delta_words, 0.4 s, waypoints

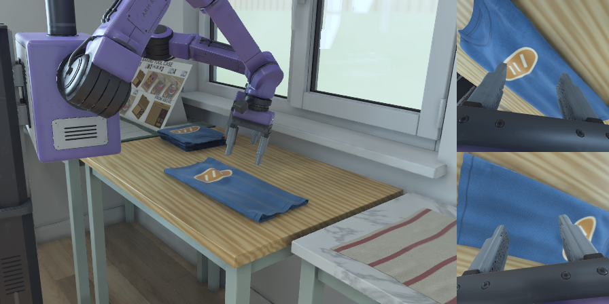R 48 341 1067, -20 98 -4, -93 -18 32, 70. L 46 341 1251, -29 95 -14, 92 23 -33, 70. Base. Camera 1243, 1 30 95, 100 -2 0

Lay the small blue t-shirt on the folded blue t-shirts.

R left 74 down 21 away 32 tipnear 1 cw 27 tipright 10 L right 27 down 21 near 48 tipnear 5 cw 26 tipright 10 B500500500
